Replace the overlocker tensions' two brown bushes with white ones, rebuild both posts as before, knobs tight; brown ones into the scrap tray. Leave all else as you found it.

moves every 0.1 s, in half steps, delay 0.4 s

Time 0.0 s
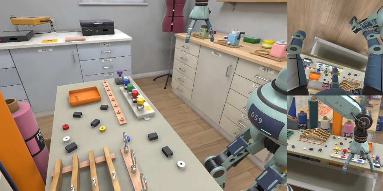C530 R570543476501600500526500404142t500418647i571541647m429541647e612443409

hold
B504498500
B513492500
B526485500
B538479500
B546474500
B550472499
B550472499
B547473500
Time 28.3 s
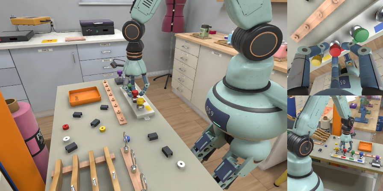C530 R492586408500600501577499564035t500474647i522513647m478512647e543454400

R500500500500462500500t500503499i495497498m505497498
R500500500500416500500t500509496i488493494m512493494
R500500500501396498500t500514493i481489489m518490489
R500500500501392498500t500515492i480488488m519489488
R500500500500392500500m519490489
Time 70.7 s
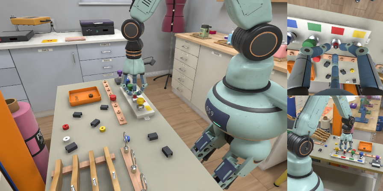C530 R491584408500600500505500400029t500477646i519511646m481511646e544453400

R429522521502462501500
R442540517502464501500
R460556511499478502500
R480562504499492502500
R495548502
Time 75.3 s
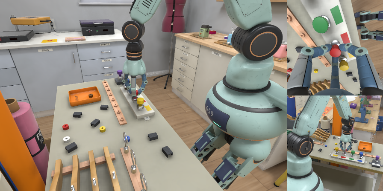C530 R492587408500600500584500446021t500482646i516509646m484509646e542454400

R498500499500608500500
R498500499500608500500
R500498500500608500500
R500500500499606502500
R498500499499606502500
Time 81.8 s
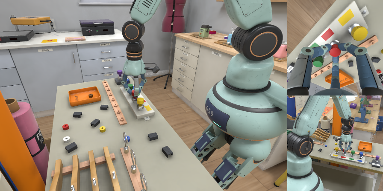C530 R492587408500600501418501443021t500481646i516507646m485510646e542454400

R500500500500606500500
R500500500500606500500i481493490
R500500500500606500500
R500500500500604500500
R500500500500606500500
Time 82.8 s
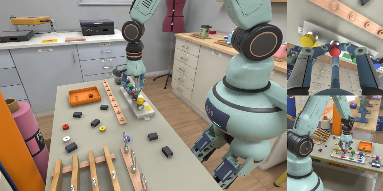C530 R492587408500600500483500599021t500482646i516508646m485510646e542454400

R500500500500604500500t500510496i485495493m513491493
R501500498500606500500t500503499i495498498m505497498
R501500498500598500500t500499500i501500500m499501500
R500500500500560500500t500497500i503501500m497501500
R500500500500522500500t500496500i503502500m496502500
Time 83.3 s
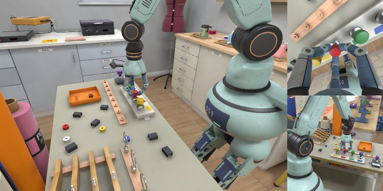C530 R492587408500600500574500567021t500482646i516508646m484510646e542454400

Rm497501500
hold
R500500500500492500500t500499500i502502500m498500500
R500500500502456501500t500498500
R500500500502416501500i501502500m498500500
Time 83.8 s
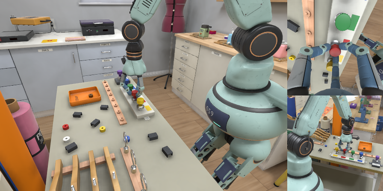C530 R492587408500600500600500507026t500479646i519509646m483512646e542454400

R500500500500398500500
R500500500500396500500
R500500500500396500500
R500500500500396500500
R500500500500396500500
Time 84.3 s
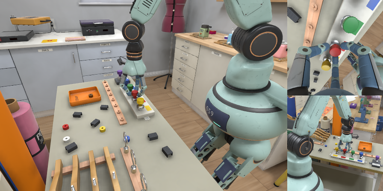C530 R492587408500600501592500538033t500475646i522511646m479513646e543454400

R500500500500396500500
R500500500500394500500
R500500500500394500500
R500500500500396500500
R500500500500394500500
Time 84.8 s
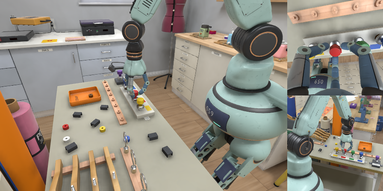C530 R492587408500600500519500598034t500475646i522512647m478513646e543454400

R500500500500396500500
R500500500500396500500
R500500500502394501500
R500500500502394501500
R500500500500396500500
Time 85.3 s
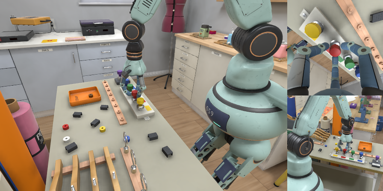C530 R492587408500600500435500576034t500475646i522512647m478513646e543454400

R500500500500396500500
R500500500500394500500
R500500500501394498500
R500500500502394501500
R500500500502394501500t500504500i496498500m503498500
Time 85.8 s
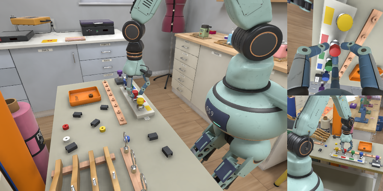C530 R492587408500600500402500478034t500475646i522512647m478513646e543454400

R500500500500394500500
R500500500500404500500t500504500i496498500m503498500
R500500500500436500500t500504500i496498500m503498500
R500500500500480500500t500504500i498499500m503498500
R500500500500536500500t500499500i500499500m504498500
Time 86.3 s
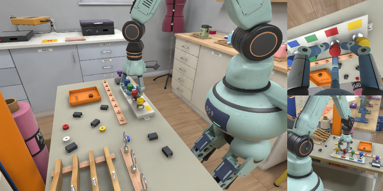C530 R492587408500600501467500406033t500476646i521512647m479513646e543454400

R500500500500582500500m501499501
R500500500500602500500t500506497i491495496m506496497
R499500502500606500500t500513495i484491492m513491492
R499502502500606500500t500517493i480489489m518488489
R500500500500606500500t500515494
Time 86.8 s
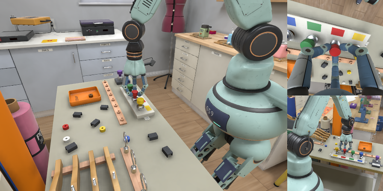C530 R492587408500600500501500400025t500480647i518511647m483511647e543454400

R500500500498606499500i481489489m516488490
R500500500498608499500
R500500500500606500500t500514493
R500500500500606500500
R500500500500606500500
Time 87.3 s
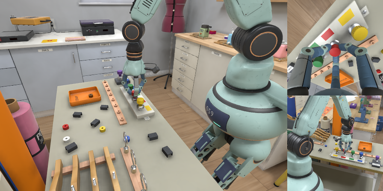C530 R492587408500600501418500443021t500482646i516509646m486511646e543454400

R500500500500608500500
R500500500500606500500
R500500500500604500500
R500500500500606500500i481490489m515487490
R500500500499606502500
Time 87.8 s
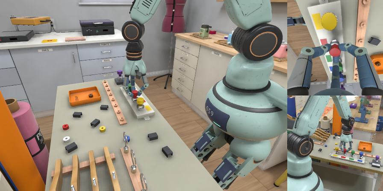C530 R492587408500600500408500539021t500482646i516509646m486511646e542454400

R500500500500606500500
R500500500500604500500
R500500500500604500500
R500500500500606500500
R501500498500606500500
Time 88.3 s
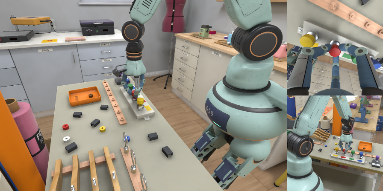C530 R492587408500600500474500597021t500482646i516509646m485511646e542454400

R501500498500604500500t500511495i486492492m512490493
R500500500500604500500t500504499i495497498m504497498
R500500500500598500500t500499500i501500500m499500500
R498500499500562500500t500497500i502502500m497501500
R498500499500522500500t500495500i504502500m496502500
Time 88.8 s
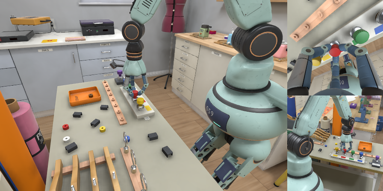C530 R492587408500600500574500567021t500482646i516509646m485511646e542454400

R500500500
Rt500498500
R500500500500492500500t500499500i502501500m498500500
R500500500500456500500t500499500m498499500
R500500500500418500500
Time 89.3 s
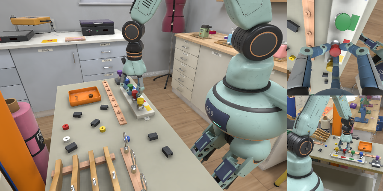C530 R492587408500600500600500506027t500478646i519511647m483513646e542454400

R500500500500400500500t500499500
R500500500500398500500m499500500
R500500500500398500500
R500500500500396500500
R500500500500396500500
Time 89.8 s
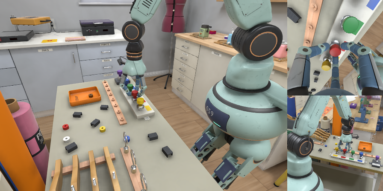C530 R492587408500600500593500537033t500476646i521512647m479513646e542454400

R500500500502398501500
R500500500500398500500
R500500500500398500500
R500500500500396500500
R500500500500398500500
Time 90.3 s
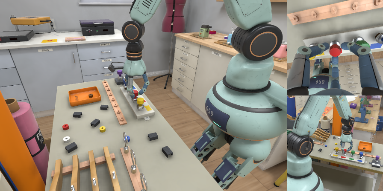C530 R492587408500600500522500598034t500475646i522512647m478513646e542454400

R500500500500398500500
R500500500500398500500
R500500500500398500500
R500500500500396500500
R500500500500398500500
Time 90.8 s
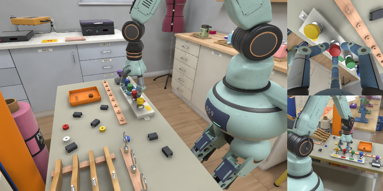C530 R492587408500600500431500573034t500475646i522512647m478513646e542454400

R500500500500398500500
R500500500502396501500
R500500500502396501500
R500500500500398500500
R500500500500398500500
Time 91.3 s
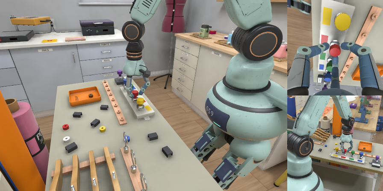C530 R492587408500600500401500484034t500475646i522512647m478513646e542454400

R500500500500398500500
R500500500500398500500t500505500i496498500m504498500
R500500500502398501500
R500500500502404501500i496497500m504498500
R500500500500438500500t500505500i495497500m504497500
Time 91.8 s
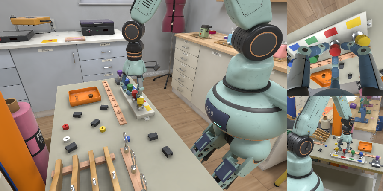C530 R492587408500600500458500409034t500475646i522512647m478513646e542454400

R500500500500480500500t500500501m504497500
R500500500500538500500t500499500i500500499m504497500
R498502499500586500500t500506497i493495496m506496497
R500502500500606500500t500513494i485492492m512492493
R500500500500608500500t500517492i479489488m518489488
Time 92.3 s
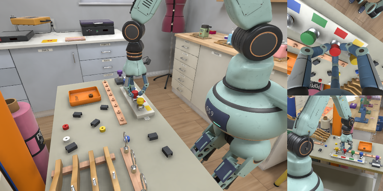C530 R492587408500600500537500407026t500479647i518511647m482511646e542454400

R500500500500610500500t500515493
R500500500498608499500i480490489m517489489
R500500500498610499500
R500500500500610500500
R500500500500610500500
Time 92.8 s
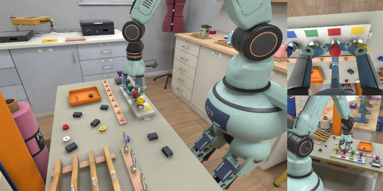C530 R492587408500600501470501405021t500481646i517509646m485510646e542454400

R500500500500608500500
R500500500500608500500t500510496i485495494m511491494
R500498500500610500500i484496493
R500498500499612502500
R500500500499602502500t500511495i482495492m511489493
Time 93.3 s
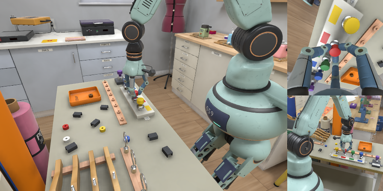C530 R492587408500600501405500467021t500481646i517508646m485510646e542454400

R500500500500564500500t500512495i480495491m512487492
Rt500514494i478494489m513485491
R499500497500504500500t500514493i476494488m512484490
Ri476495488
Rt500511495i483494492m510488493
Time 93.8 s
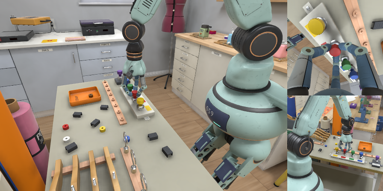C530 R492587408500600500429499570022t500481646i518508647m486512646e542454400

R498500499500498500500t500504499i494498498m503496498
R498498499500496500500t500499500i501500500m499500500
Rt500497500i502502500m497501500
Rt500495500i504503500m496502500
Rt500494500i503505500m494501500
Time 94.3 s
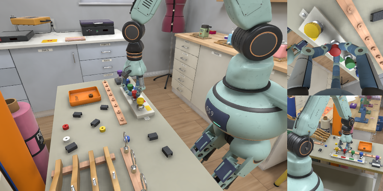C530 R492587408500600501436500577021t500482646i518507647m487512646e542454400

Rt500496500i502504500m494499500
hold
R500496500500502500500i500501500
R500482500500516500500
R499468502500532500500i500501500m499500501
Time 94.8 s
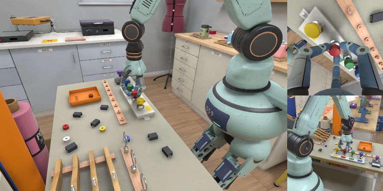C530 R492587408500600500435500576031t500476647i522510647m483514646e542454400

R498464510500538500500
R492468523500538500500
R480482548500538500500
R470494576500540500500
R463500591500540500500
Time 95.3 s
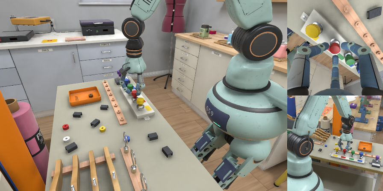C530 R492583408500600501444499583035t500474647i522512647m478513646e545452400

R462502595500538500500
R466502585500538500500
R472504571500538500500
R484520545502538501500
R494536517502538501500
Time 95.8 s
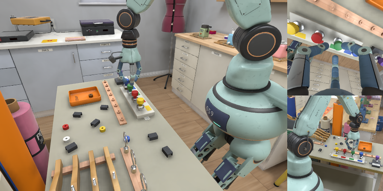C530 R487578421500600500475500597036t500474647i522513647m478513647e544453406

R498536504502538501500
R500530500500536500500
R501516498500522500500
R500504500
R500500500
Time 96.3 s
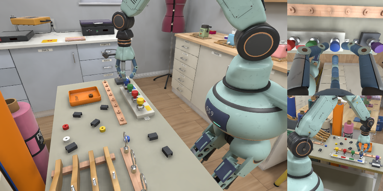C530 R480582439500600500512500599036t500474647i522513647m478513647e537460414

hold
hold
R501500498500498500500t500505500i495497500m505497500
R501498498500494500500
R500498500500492500500t500505500i495497500m505497500
R500500500500486500500t500505500i495497500m505497500
